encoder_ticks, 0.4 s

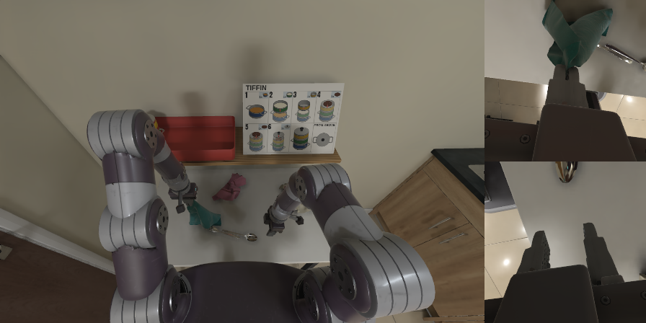R joints -8 5 80 81 32 15 -113, 334 -121 162, 0 14 -99, 100 0 0, 40. L joints 6 41 -9 132 1 13 -8, 405 224 268, 8 0 -100, 0 -100 0, 2. Torso joints 828. Base. Head 0 48. Camera 21 0 953, 67 0 -74, 0 -100 0
1961,2109,2959,2965,2411,2218,761,40,2116,2510,1940,3548,2065,2191,1961,2,828,0,0,2048,2047,2594

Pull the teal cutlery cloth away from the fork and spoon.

1973,2089,2974,2961,2426,2233,736,40,2116,2494,1936,3553,2063,2207,1961,0,828,0,0,2048,2047,2594
